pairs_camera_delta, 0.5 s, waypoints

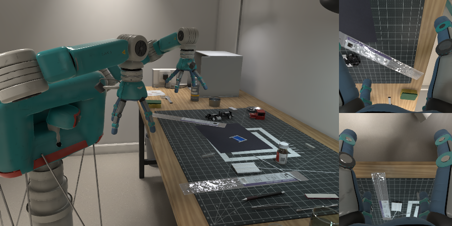R -107 29 811, -3 95 31, 55 -24 80, 126, tips 0 -73 123, 72 0 123, 0 72 123, -72 0 123. L 69 -111 1207, -3 95 31, -55 24 -80, 126, tips 0 73 123, 95 0 109, 0 -73 123, -97 0 108. Camera 1228, 3 -95 -31

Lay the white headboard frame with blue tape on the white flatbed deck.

R: rotation rx=+0.0 ry=+0.0 rz=+0.0 | L: position x=+7 y=-2 z=+6 rotation rx=-0.6 ry=-0.4 rz=-0.5 thumb thumb_x=+0 thumb_y=+0 thumb_z=+0 index index_x=+1 index_y=+0 index_z=+0 ring ring_x=+1 ring_y=+0 ring_z=+0
